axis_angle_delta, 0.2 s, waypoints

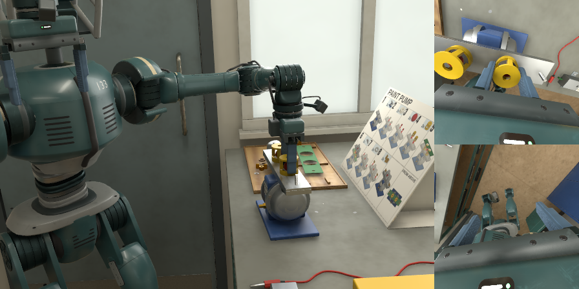R 320 -148 426, 0 0 -100, 0 -100 0, 110. L 456 339 172, 0 0 -100, 77 -64 0, 44. Base. Camera 1057 -465 558, -69 65 -31, 70 71 -6

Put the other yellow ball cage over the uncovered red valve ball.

right position: 0.0 0.0 0.0
left position: 0.0 0.0 0.0; gripper: 5.9
base: 0.0 0.0 0.0
